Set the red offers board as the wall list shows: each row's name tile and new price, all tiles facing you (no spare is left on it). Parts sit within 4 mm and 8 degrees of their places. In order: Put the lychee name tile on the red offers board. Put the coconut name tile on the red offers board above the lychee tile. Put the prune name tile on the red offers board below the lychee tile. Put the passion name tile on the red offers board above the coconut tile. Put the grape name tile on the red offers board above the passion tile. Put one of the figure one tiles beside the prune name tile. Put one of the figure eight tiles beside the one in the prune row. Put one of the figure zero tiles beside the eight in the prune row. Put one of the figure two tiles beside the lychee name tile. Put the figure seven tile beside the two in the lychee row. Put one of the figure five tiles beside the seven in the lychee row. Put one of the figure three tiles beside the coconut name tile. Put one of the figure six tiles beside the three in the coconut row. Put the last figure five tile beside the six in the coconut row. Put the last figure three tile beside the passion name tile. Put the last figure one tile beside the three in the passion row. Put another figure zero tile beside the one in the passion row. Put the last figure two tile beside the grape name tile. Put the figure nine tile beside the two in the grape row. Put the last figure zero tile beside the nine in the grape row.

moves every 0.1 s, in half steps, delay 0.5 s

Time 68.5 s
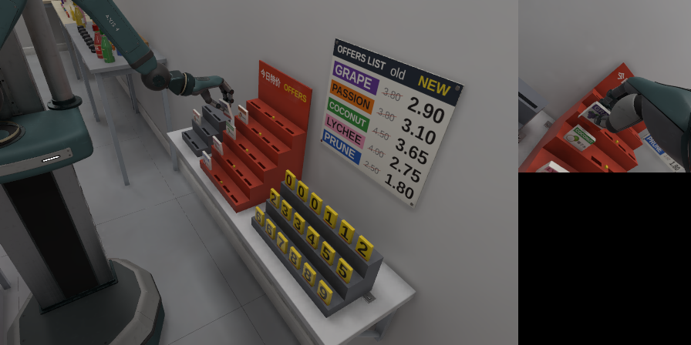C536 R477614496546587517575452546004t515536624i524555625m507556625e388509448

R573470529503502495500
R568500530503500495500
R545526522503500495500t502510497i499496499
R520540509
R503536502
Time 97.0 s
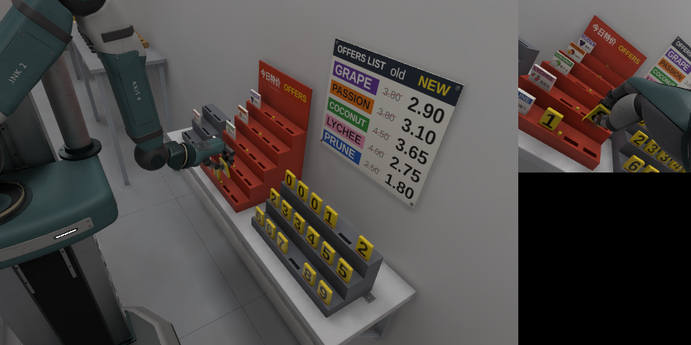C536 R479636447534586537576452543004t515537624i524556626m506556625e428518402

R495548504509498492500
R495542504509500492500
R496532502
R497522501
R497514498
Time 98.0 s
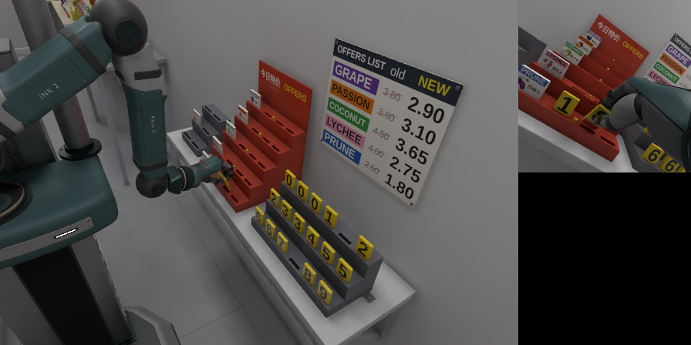C536 R478650449541580544572442539004t515537624i524556626m506556625e439536411

R498500499494500506500
R504498500490500513500
R510498499490502517500
R510498499489502519500
R512500503486502520500
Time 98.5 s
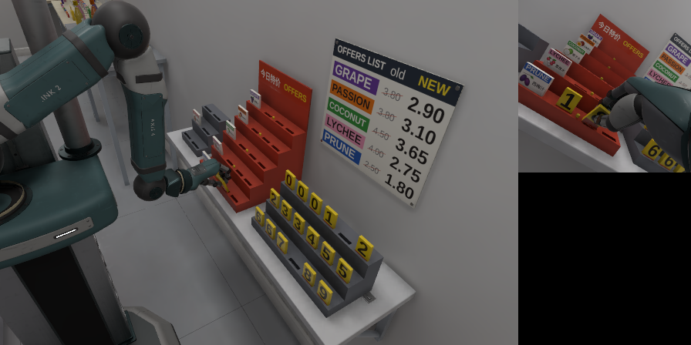C536 R476652448540580544572442539004t515537624i524555625m506556625e439538412

R512502507483500520500
R510506510483496513500
R507508511485494505500
R503510511492492493500
R499512509498490483500
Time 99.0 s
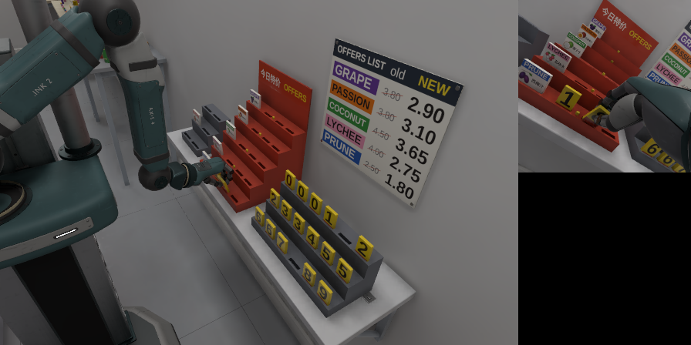C536 R478652447530588536578455543004t515537624i524555625m506556626e437532409

hold
R501504503501498494500
hold
hold
Rt501508498i498495498m500498499
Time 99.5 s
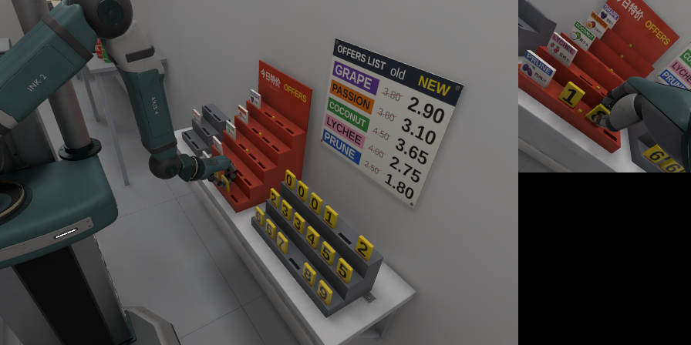C536 R479654450525593528578464551004t515537624i524556626m506555625e434528408

R500502500t500503499i499498499m500499499
R498502499t500499500i500501500m500501500
R498498499t500496500i501503500m500503500
R497484501t500494500i500505500m500505500
R497468501t499491500i500509500m500508500
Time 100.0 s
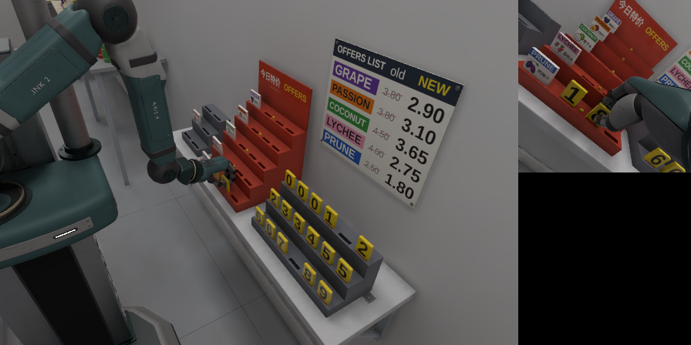C536 R479655450529591528575460552004t516537624i524556626m506555625e436531410

R498454499t499495500i499506500m500506500
R502444497498500499500i500503499
R517434487498502496500
R534426478498506496500i500499500
R558424480498508496500
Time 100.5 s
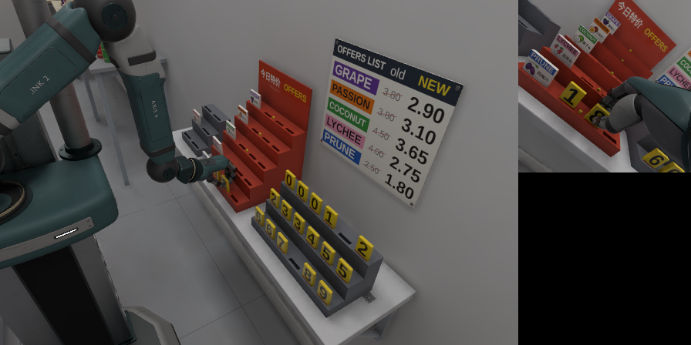C536 R479653450529591529575460552013t516533624i524561626m506560625e435530409

R578428485498510496500
R587436490498508496500
R583446493498508496500
R568462495498506496500
R548478498
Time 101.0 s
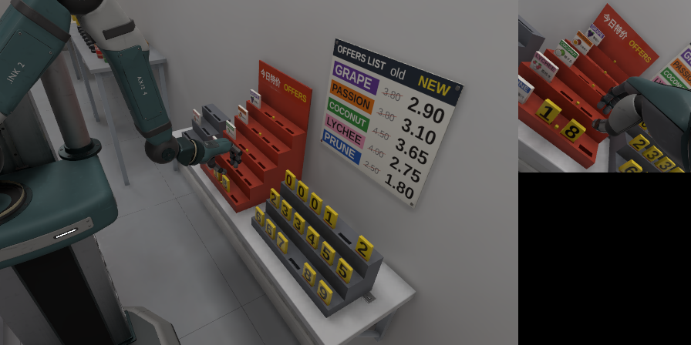C536 R484636447532591527576459551021t515528624i524565625m506565625e428517401

R527492497
hold
R501500498
R498500499500500500500
hold
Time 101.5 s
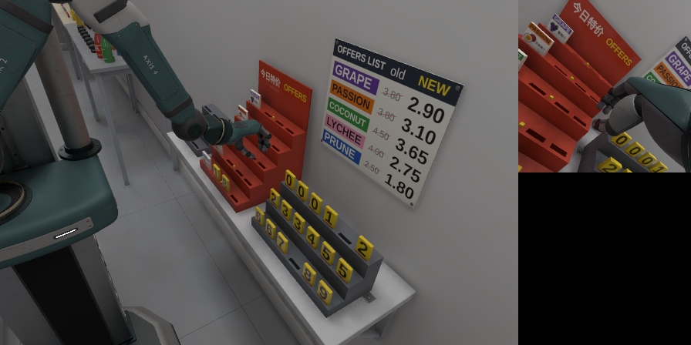C536 R504623446536591522578458547021t515529624i524564626m506565625e425511394

R500500500 B504500500
B515500500
B529500500
B542500500
B553500500
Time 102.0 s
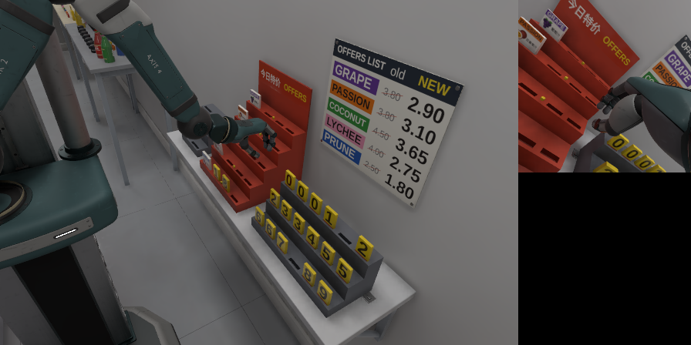C536 R506622445536591522578458546021t515529624i524564626m506565625e426512393

B560500500
B563500500
B561500500
B556500500
B548500500
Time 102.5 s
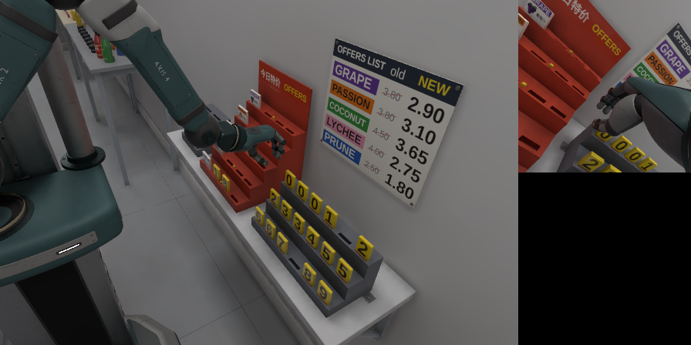C536 R513622434536591522578458546021t515529624i524564626m506565625e432512384

B536500500
B522500500
hold
hold
hold
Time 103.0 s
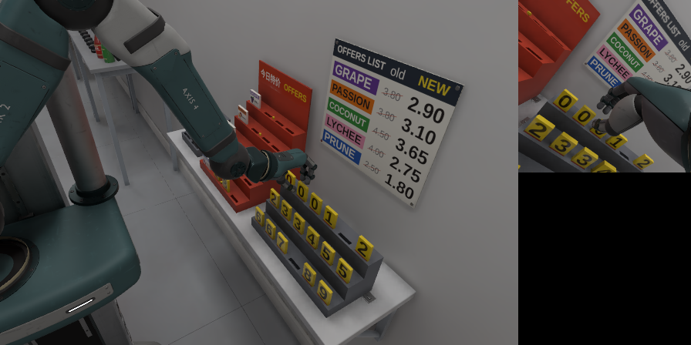C536 R529622407536591522578458546021t515529624i524564626m506565625e448512357

hold
hold
hold
hold
hold
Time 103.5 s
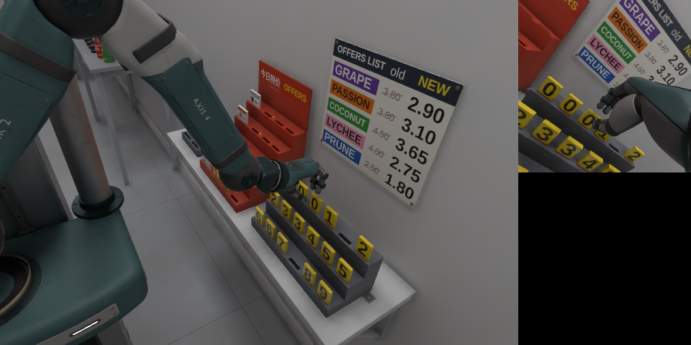C536 R533622401536591522578458546021t515529624i524564626m506565625e453512349

R514506508
R525514517
R527526518
R519536511
R509538505
